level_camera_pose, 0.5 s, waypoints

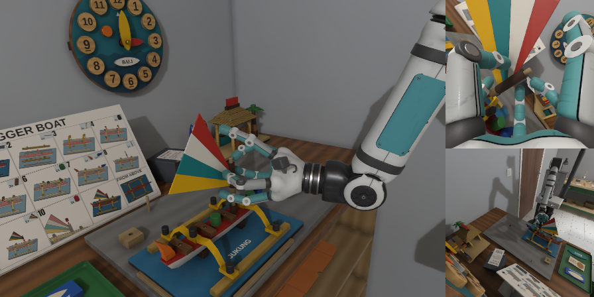R 2 252 569, -93 -4 38, 38 1 93, 40, tips 0 -34 137, 89 -29 145, 15 20 139, -15 20 138, -55 -18 154. Base. Camera 432, -2 35 94, 100 6 0
R500563392407496538538501593040t500500500i500500500m500500500r500500500l500500500 B500500500

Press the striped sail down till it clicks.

R506561390407501538538501593046t500495506m502502503r498502503l505502500
